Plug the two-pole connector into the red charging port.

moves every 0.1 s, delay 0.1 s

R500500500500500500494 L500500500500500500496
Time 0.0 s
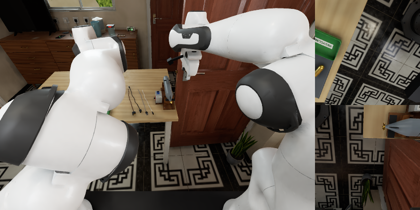C541 R538598426497600502490498600081e566536308 L428607403501600502548501412080e466552289

R498501500501496500500 L500500501500501499500
R496504499502490500482 L501501502501502498488
R493507498504482499500 L501502503502504497500
R490510498505475499470 L502503504503506496476
R487511497506469499500 L502503505503508494500
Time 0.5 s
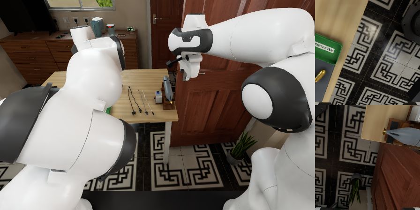C541 R536600426497600505475495597066e567536307 L429607404504600503545501411068e465551289

R487512497507467498493 L503504507504510493492
R487512497508466498500 L504504508505511492500
R485514497508466498493 L505505509506512490492
R486514498507467497500 L504506509506513489500
R486514498507467496493 L504506509507513490492
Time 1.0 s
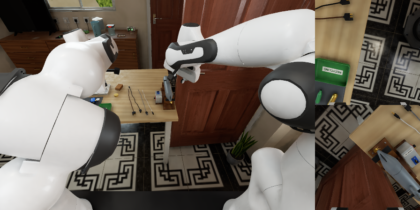C541 R528607424494598516418486556037e573534306 L431610409522597510524504403040e457545290

R486514498508467495500 L504506510508513490500e482490507
R486514498509467495500 L505505510508513490496
R485515499509467494500 L504506510509512491500
R485515499509467493500 L504506509509512491500
R485515499509467493500 L505506509510512491500
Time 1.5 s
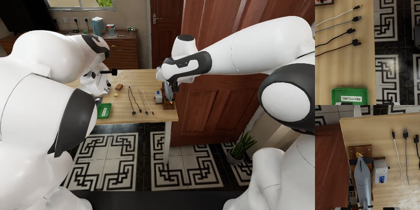C541 R520615423490596526401492492030e572534306 L433613414542589516500517401028e445538294

R486515501509468493497e487503500 L503507511510511490500
R485515500510468492497 L504507509511511491500
R484516500511468490497 L503506509511511491500
R485517500511469490500 L505506509512511491500
R484517501510469490500 L503507511512510491500
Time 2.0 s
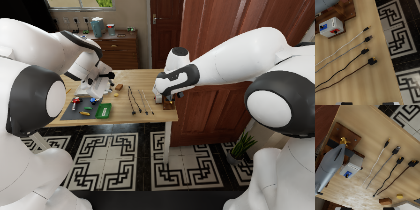C541 R512624423486592536425514435028e566536306 L436616419561577521483538409028e430533300

R484516501511469489500 L504507510512509492500
R485516502512470488500 L504507510513509492500
R484517502511470487500 L504507509514508492500
R484518502511470487500 L503508509514508492500
R484518502512470487500 L504508509514508492500e452510516
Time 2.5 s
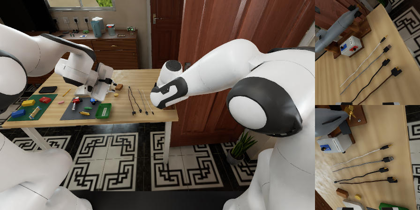C541 R503633424483587546480542412027e559539310 L438621425576560526475563426028e408532307

R484518503512471486500 L503508510514507492500e453513517
R483518503512472485500 L503507510514506492500
R485518503513472485500 L505507509515506492500
R484519504513472484500 L504508509515505492500
R483519504513472483500 L503508510515505493500
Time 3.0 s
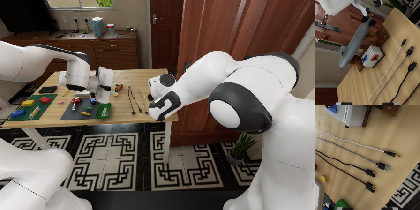C541 R495642425479582554536558427027e552545316 L440624430586542528477582448028e384540316

R483518504513473483500 L504508510515504493500
R483519504513474482500 L504508510516503493500
R482520505513474482500 L503508509516503492500
R483520504514474481500 L503508509515503492500
R484520506514475481500 L503509508514502493500
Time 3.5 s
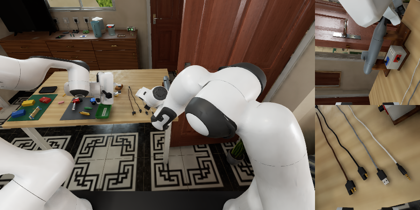C541 R484653428476574562586546479027e541555320 L442629436594518530487597481028e368553325

R481520505514476481500 L502507507513501494500
R484520506514477481500 L502505506511501495500
R484519505514478482500 L501505505509501496500
R487515504512482485500 L501505504507501497500
R490511503509487489500 L502503503505500497500
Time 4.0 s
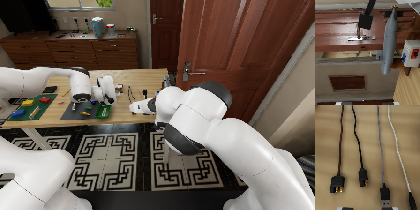C541 R475664431472567569595510529027e527571320 L443633439596502529496600503028e360565332

R494506502505492494500 L502501502503500498500
hold
hold
hold
R500500501 L499500500
R498504504
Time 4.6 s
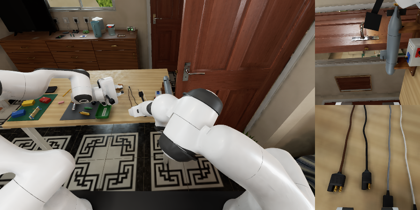C541 R473667431470564570592500539027e523578319 L444634440596499529499600507028e359569333

R496510509
R494517514
R492520518
R493524517
R495525513501500500500
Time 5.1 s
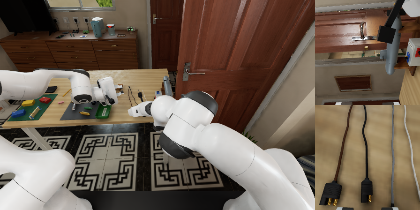C541 R471672436470565570592500539027e523585325 L444634440596499529499600507028e359569333

R497521506
R498514502
R500506501
hold
hold
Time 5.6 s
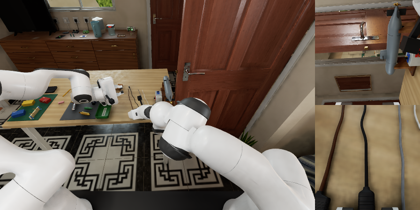C541 R469683441470564571592500539027e522594329 L444634440596499529499600507028e359569333

R500500499500500500474
hold
hold
hold
hold
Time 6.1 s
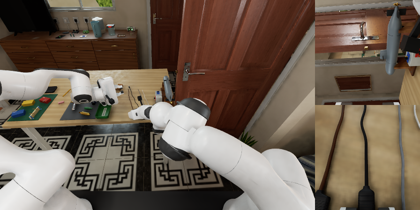C541 R469682441470564571592500539015e522594328 L444634440596499529499600507028e359569333

hold
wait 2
R500492499 L501501500501500499500
R500483499499500501500 L501501501501500498500
R499472499495498504500 L501502502501500497500
R500469500491496506500 L501502502501500496500
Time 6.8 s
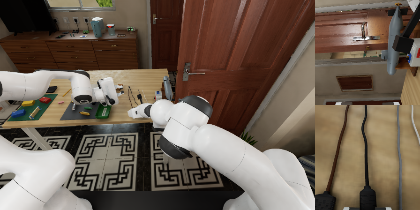C541 R469678440469565570592502539014e523591328 L444634440596497529501600508028e358570334

R499472502489495508500 L502503502501500495500
R497480501489495509500 L501503502501500496500
R498484502489494509500 L502503502501500497500
R498484502490494509500 L502502501501500497500
R498481504490494509500 L502502502501500496500
